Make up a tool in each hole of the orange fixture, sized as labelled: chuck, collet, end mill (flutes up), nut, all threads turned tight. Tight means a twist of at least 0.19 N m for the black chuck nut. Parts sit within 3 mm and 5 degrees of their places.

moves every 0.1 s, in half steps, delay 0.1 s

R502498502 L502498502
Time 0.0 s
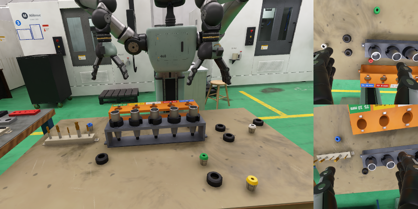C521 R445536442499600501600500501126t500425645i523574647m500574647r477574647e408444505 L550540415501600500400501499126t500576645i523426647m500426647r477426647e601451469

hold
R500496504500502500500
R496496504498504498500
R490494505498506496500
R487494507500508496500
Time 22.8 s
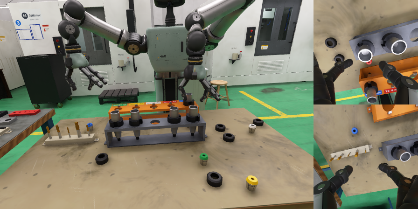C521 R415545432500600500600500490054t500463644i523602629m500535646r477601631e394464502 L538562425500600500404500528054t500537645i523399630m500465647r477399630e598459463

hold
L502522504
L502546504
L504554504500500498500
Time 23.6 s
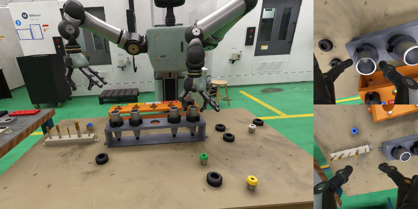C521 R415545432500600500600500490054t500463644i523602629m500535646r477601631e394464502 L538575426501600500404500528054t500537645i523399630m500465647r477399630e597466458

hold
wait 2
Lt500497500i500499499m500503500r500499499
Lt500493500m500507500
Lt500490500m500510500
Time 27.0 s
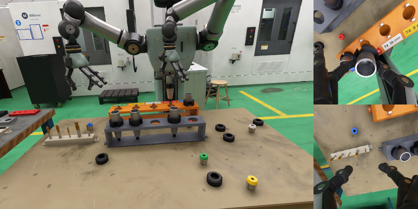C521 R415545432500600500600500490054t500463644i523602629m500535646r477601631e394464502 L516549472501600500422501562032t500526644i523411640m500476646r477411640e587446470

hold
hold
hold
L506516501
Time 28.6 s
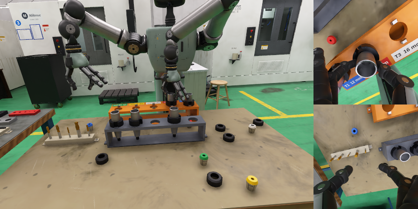C521 R415545432500600500600500490054t500463644i523602629m500535646r477601631e394464502 L517574472499600500421499562032t500526644i523411640m500476646r477411640e580460460

L502508496
hold
hold
L502494504
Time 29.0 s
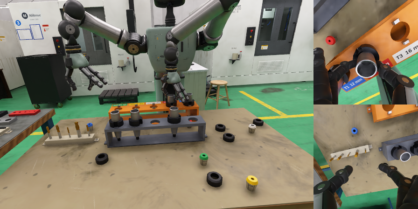C521 R415545432500600500600500490054t500463644i523602629m500535646r477601631e394464502 L517576472499600500421499562032t500526644i523411640m500477646r477411640e580461459

hold
L502494502
hold
hold
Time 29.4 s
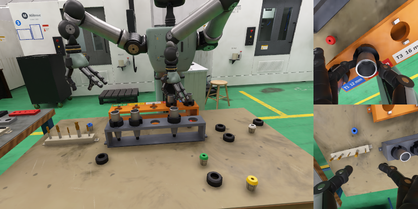C521 R415545432500600500600500490054t500463644i523602629m500535646r477601631e394464502 L518576472500600500421500561032t500526644i523411640m500477646r477411640e579461460

hold
L502494504500500500500
hold
hold
L502494502
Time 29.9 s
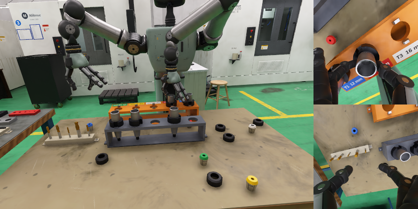C521 R415545432500600500600500490054t500463644i523602629m500535646r477601631e394464502 L518576472500600500421500561032t500526644i523411640m500477646r477411640e579461460

hold
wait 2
L502502500t500486496m500521493
L502504498t500499500m500502500
Lt500501500m500499500
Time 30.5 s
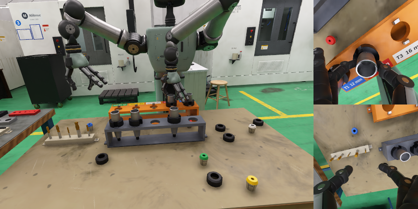C521 R415545432500600500600500490054t500463644i523602629m500535646r477601631e394464502 L518576472500600500421500562033t500527645i523411640m500477646r477411640e579461459

hold
Lm500499500
Lt500500499m500499500
Lt500503499m500496500
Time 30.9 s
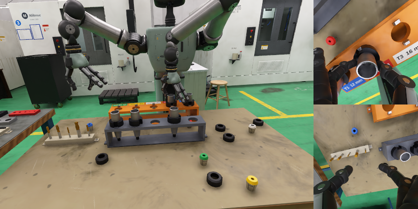C521 R415545432500600500600500490054t500463644i523602629m500535646r477601631e394464502 L517576471499600500421500561037t500530645i523411640m500475646r477411640e579461459

L502494502t500508499i500493495m500491500r500493495
L502474502t500509500
L502450500500496500500t500506500i500494495m500494500r500494495
L501438490500480500500t500501500i500495496r500495496
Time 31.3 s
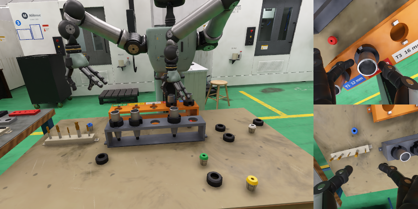C521 R415545432500600500600500490054t500463644i523602629m500535646r477601631e394464502 L518574471500600500421500561050t500535644i523407637m500468646r477407637e580460460

L502440476500464500500i500496496r500496496
L502452456502454500500i500495496r500494496
L500468440502450500500
L501478432500450500500
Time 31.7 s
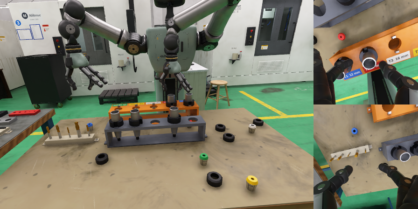C521 R415545432500600500600500490054t500463644i523602629m500535646r477601631e394464502 L517561464500600500407500536054t500537644i523404635m500466646r477403634e586455463

L501486432500450500500i500496497r500495496
L501490432500450500500i500496496e493508495
L501492430500448500500i500496496
L501494430498450500500
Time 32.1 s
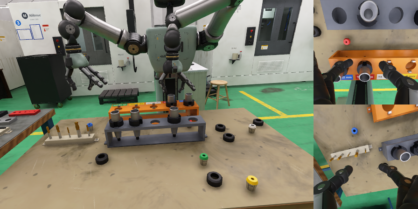C521 R415545432500600500600500490054t500463644i523602629m500535646r477601631e394464502 L517558448500600500400500499054t500537644i523400631m500466646r477398629e587457462

L501498430498450500500
L501500430500450500500
L501506434500450500500
L501514446498456500500
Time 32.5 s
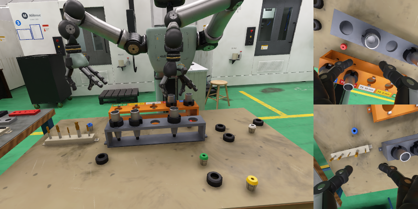C521 R415545432500600500600500490054t500463644i523602629m500535646r477601631e394464502 L516558432499600501408500461054t500537644i523398629m500466646r477397629e584460460

L502520460498464500500
L502514480500480500500
hold
L502498502498500500500
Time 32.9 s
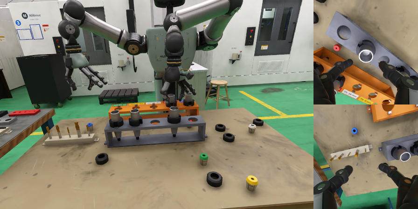C521 R415545432500600500600500490054t500463644i523602629m500535646r477601631e394464502 L516562424500600501419500442054t500537644i523398629m500466646r477397629e581465457

hold
L502502504
L500522504
L498542504500500498500
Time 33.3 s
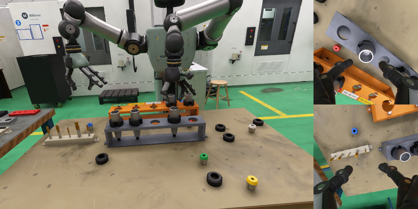C521 R415545432500600500600500490054t500463644i523602629m500535646r477601631e394464502 L516563424499600500419499442054t500537644i523398629m500466646r477397629e581466457

L498550504
L500546504
L502536504
L504524502
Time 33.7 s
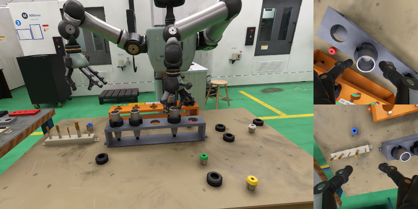C521 R415545432500600500600500490054t500463644i523602629m500535646r477601631e394464502 L516573425501600500419500442054t500537644i523398629m500466646r477397629e579471455

L502512502
hold
hold
hold
Lt500497500m500503500
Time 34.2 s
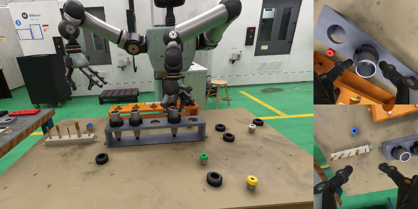C521 R415545432500600500600500490054t500463644i523602629m500535646r477601631e394464502 L516576425500600500419500442054t500537644i523398629m500466646r477397629e579473454

Lt500494500m500507500
Lt500491500m500510500
Lt500489500m500511500
Lt500489500m500511500
Lt500498500m500501500
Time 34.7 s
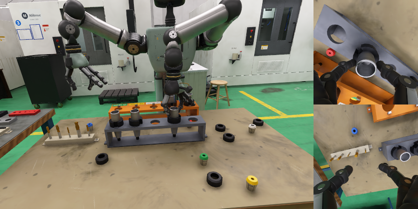C521 R415545432500600500600500490054t500463644i523602629m500535646r477601631e394464502 L516575425500600500419500442037t500529644i523398629m500474646r477397629e579473454

Lt500493498i500503503m500514495r500502501
Lt500484494i500505504m500527488r500505504
Lt500478491i500506505m500535483r500506505
Li500506505m500534484r500506505
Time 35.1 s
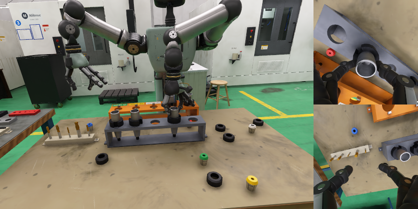C521 R415545432500600500600500490054t500463644i523602629m500535646r477601631e394464502 L516576425500600500419500442033t500527644i523401632m500476646r477401632e579473454

Lt500477491i500506505m500536483r500506505
L502494504i500507505r500507505
L502472504i500507504r500507504
L502444502i500507504r500506504e499466514
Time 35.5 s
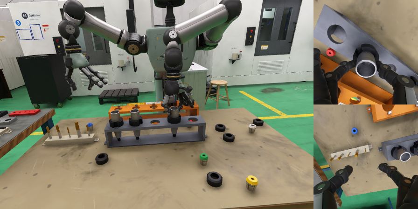C521 R415545432500600500600500490054t500463644i523602629m500535646r477601631e394464502 L516575425501600500418501442032t500526644i523409638m500476646r477409638e579473454

L500412502i500507504r500507504e502448522
L500388504498502500500i500507504m500536483r500507504e503442528
L499386506498508500500i500507504r500505502e499444530
L495404513500518502500i500506503r500504502e495450529
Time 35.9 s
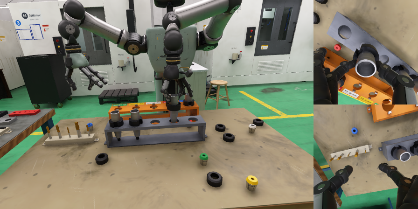C521 R415545432500600500600500490054t500463644i523602629m500535646r477601631e394464502 L516560425501600499418500443032t500526644i523416642m500476646r477416642e580464458

L487428531500532502500r500504501e491456527
L479446550500544500500e486462525
L472464563500548500500e484470522
L467472568500548500500e482476518
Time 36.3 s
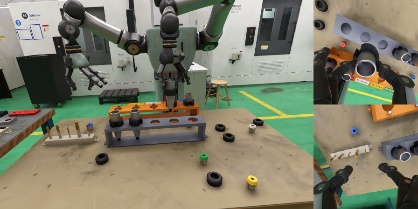C521 R415545432500600500600500490054t500463644i523602629m500535646r477601631e394464502 L512544432500600499406500467032t500526644i523421645m500476646r477422644e580454464

L467480568500548500500e482480516
L467484568500548500500e480482516
L469488567500548500500e480484516
L467490570500550502500e477484514
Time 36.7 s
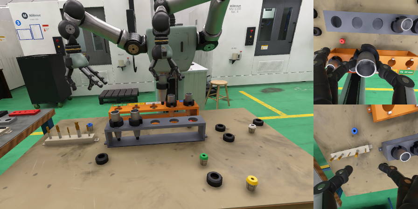C521 R415545432500600500600500490054t500463644i523602629m500535646r477601631e394464502 L504542447500600499400500503032t500526644i523422645m500476646r477422644e577449468

L467494570500548502500e475486515
L469498569500548502500e471490513
L469504567500548500500e469494511
L470512561500548500500e467498509
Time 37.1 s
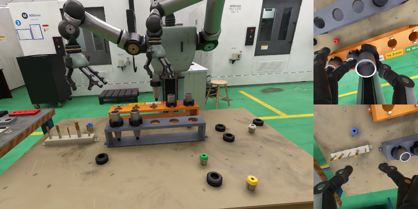C521 R415545432500600500600500490054t500463644i523602629m500535646r477601631e394464502 L497542462500600500408500539032t500526644i523422645m500476646r477422644e572446471

L479524546500542502500e470504503
L487528531500532502500e478508498
L498516516500518502500e488506497
hold
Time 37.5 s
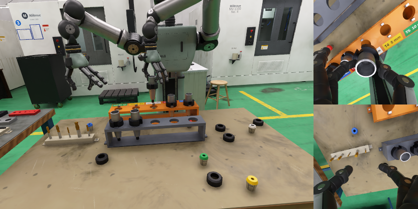C521 R414545432500600500600500490054t500463644i523602629m500535646r477601631e394464502 L492549470500600500423500564032t500526644i523422645m500476646r477422644e565447472

hold
L502492502500500500500
hold
hold
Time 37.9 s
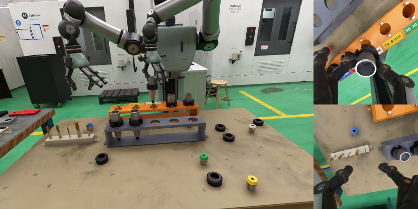C521 R415545432500600500600500490054t500463644i523602629m500535646r477601631e394464502 L492549470500600500424500565032t500526644i523422645m500476646r477422644e565447471

L504514502
L506538501500498500500
L504552502500496500500
L502556502
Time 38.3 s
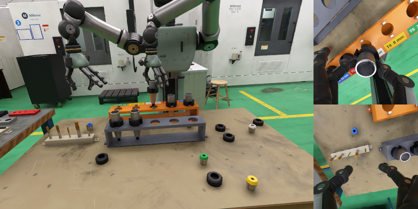C521 R415545432500600500600500490054t500463644i523602629m500535646r477601631e394464502 L493555470500600500423500564032t500526644i523422645m500476646r477422644e564450470

L502558502
L502554504
L502544504
L504532502
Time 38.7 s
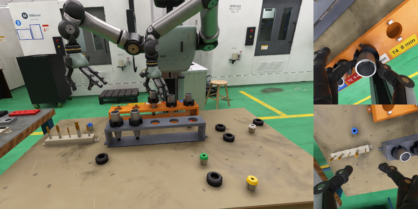C521 R415545432500600500600500490054t500463644i523602629m500535646r477601631e394464502 L493569470500600500423500563032t500526644i523422645m500476646r477422644e560457465

L502520502
L502510502
L502508502
L502512500
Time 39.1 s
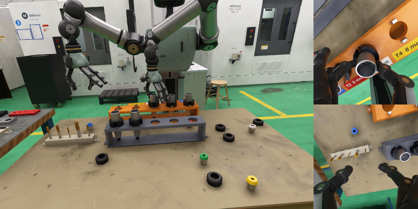C521 R415545432500600500600500490054t500463644i523602629m500535646r477601631e394464502 L493574471499600500423500563032t500526644i523422645m500477646r477422644e558461463

hold
Li500501500m500534485r500501501
hold
hold
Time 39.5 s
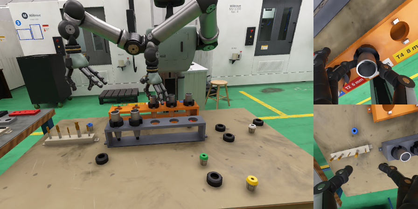C521 R414546432500600500600500490054t500463644i523602629m500535646r477601631e394464502 L493576470500600500423500563032t500527644i523422645m500478646r477422645e557462463

L502492504
hold
hold
hold
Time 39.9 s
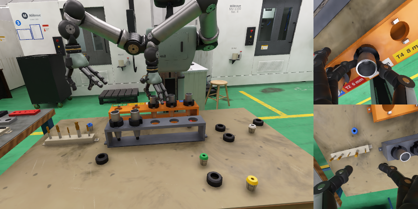C521 R415545432500600500600500490054t500463644i523602629m500535646r477601631e394464502 L493575470500600500423500563032t500527644i523423645m500477646r477423645e557462463

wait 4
Lt500477492m500533485
L502502502500500500500t500489497m500517495
L504504500t500501500m500501500
Lm500499500
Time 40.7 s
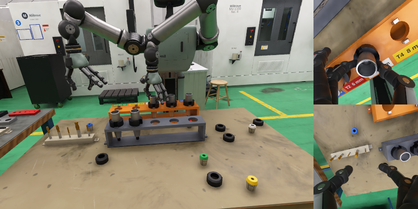C521 R415545432500600500600500490054t500463644i523602629m500535646r477601631e394464502 L493576470500600500423500563033t500528644i523423645m500477646r477423645e557462463

hold
Lt500499500m500499500
Lt500500499i500498499m500498500r500498499
Lt500504500i500495498m500494500r500495498
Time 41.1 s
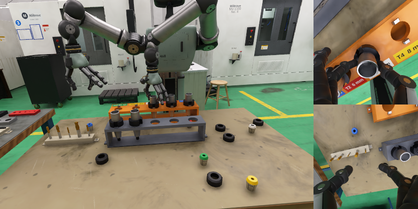C521 R415545432500600500600500490054t500463644i523602629m500535646r477601631e394464502 L493576470500600500423500563037t500530645i523423645m500476646r477423645e557462463

L504494502t500508500i500488493m500490500r500487493
L502472504t500509500i500486492r500486492
L502448502500496500500t500506500i500487492r500487491
L513438489500478500500t500501500i500490494r500488491
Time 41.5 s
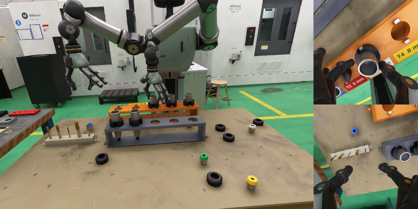C521 R415545432500600500600500490054t500463644i523602629m500535646r477601631e394464502 L493574470500600500423500563051t500537645i523412640m500468646r477412640e558461463

L529440473500460500500t500498500i500492494r500491493
L542454460500452500500i500493494
L551470449500448500500r500497498
L553482444500448500500r500497498
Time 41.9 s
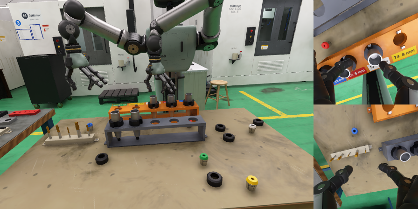C521 R415545432500600500600500490054t500463644i523602629m500535646r477601631e394464502 L498562464500600499409500542054t500537645i523401632m500466646r477400631e568456464

L554486442500446500500
L555490444500446500500
L555492444500448500500
L556494442500448498500
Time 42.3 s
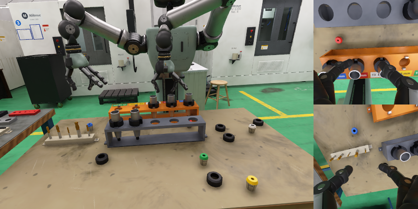C521 R415545432500600500600500490054t500463644i523602629m500535646r477601631e394464502 L509559451499600500400499502053t500537645i523398629m500466646r477397629e580457462

L554496442500448500500e534508497
L555498444500448500500
L555498444500448500500
L557502444500448500500
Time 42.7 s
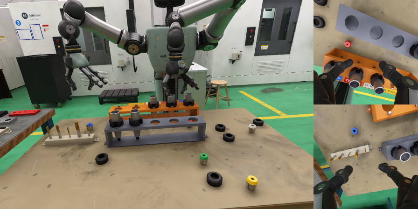C521 R415545432500600500600500490054t500463644i523602629m500535646r477601631e394464502 L521558438500600500407500463053t500537645i523398629m500466646r477397629e589459461

L555508446500448498500
L544516455500454498500
L533520467500464500500
L518512484500480500500
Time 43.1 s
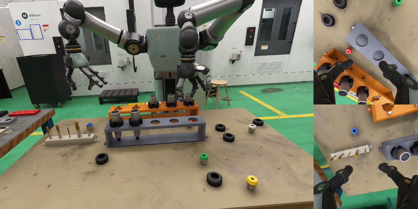C521 R415545432500600500600500490054t500463644i523602629m500535646r477601631e394464502 L532560426500600500428500431053t500537645i523398629m500466646r477397629e595463459

L508502497
hold
hold
B500500499
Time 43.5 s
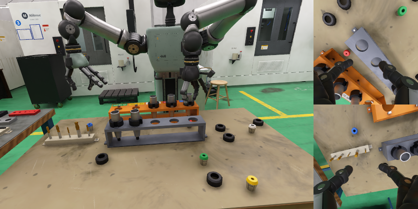C521 R415545432500600500600500490054t500463644i523602629m500535646r477601631e394464502 L534562424500600500434501424053t500537645i523398629m500466646r477397629e597465459

B501499491
B504497477
B507495462
B509492448
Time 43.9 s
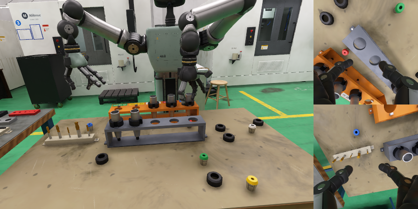C521 R411545435500600500599500487054t500463644i523602629m500535646r477601631e392464505 L530561423500600500432500427053t500537645i523398629m500466646r477397629e593465456

B510491438
B510490432
B510490432
L504498504 B510491435
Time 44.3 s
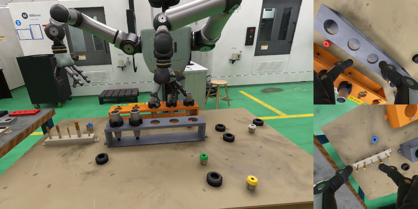C521 R387546452500600500595500469054t500463644i523602629m500535646r477601631e381464526 L502562419501600500420501440053t500537645i523398629m500466646r477397629e571465441

B509492442
B507494454
B505496467
B503498484
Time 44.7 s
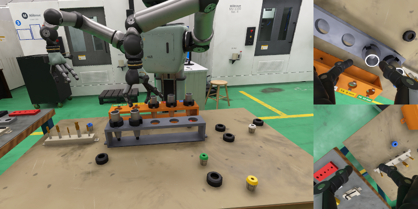C521 R368545474501600500588500453054t500463644i523602629m500535646r477601631e375464547 L476562422501600500411501455053t500537645i523398629m500466646r477397629e547465430

hold
hold
hold
hold
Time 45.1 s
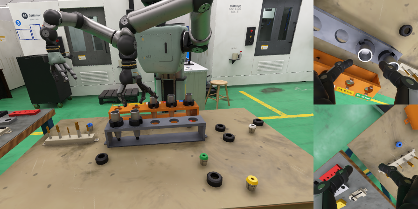C521 R366545478500600500587500451054t500463644i523602629m500535646r477601631e375464550 L472562422501600500409501458053t500537645i523398629m500466646r477397629e543465429

hold
hold
hold
hold
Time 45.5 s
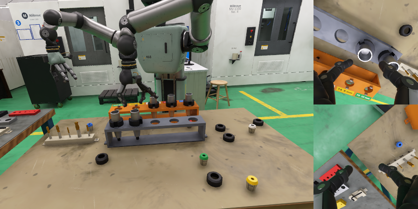C521 R366545478500600500587500451054t500463644i523602629m500535646r477601631e375464550 L471562422501600500409501458053t500537645i523398629m500466646r477397629e543465429

L506522501
L506546501
L506552501
L504546502
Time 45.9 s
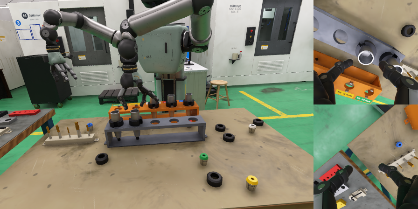C521 R366545478500600500587500451054t500463644i523602629m500535646r477601631e375464550 L472567422501600500409501458053t500537645i523398629m500466646r477397629e543468427

L502534502
L502524502
L504512502
L504504502
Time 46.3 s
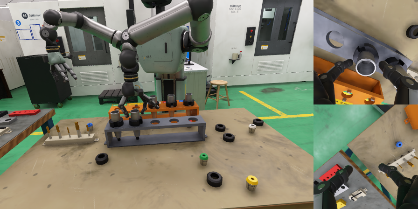C521 R366545478500600500587500451054t500463644i523602629m500535646r477601631e375464550 L472575422500600500409500458053t500537645i523398629m500466646r477397629e541473426

hold
hold
Lt500497500m500503500
Lt500493500m500506500
Lt500490500m500510500
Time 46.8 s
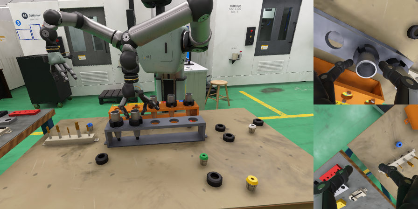C521 R366545478500600500587500451054t500463644i523602629m500535646r477601631e375464550 L472576422500600500409500458053t500536645i523398629m500466646r477397629e541473425

Lt500489500m500511500
Lt500488500m500511500
Lt500496499i500500501m500506499
Lt500488496i500503503m500520493r500503503
